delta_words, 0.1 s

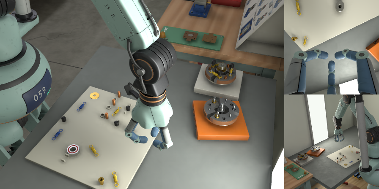R 22 622 514, 0 100 0, 99 0 16, 19, tips 0 -18 133, 15 9 132, -15 9 132. Base. Camera 717, 0 67 74, 100 0 0

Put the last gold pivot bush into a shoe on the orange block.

R left 47 down 8 near 24 cw 7t500500500i500500500m500500500 B500500500
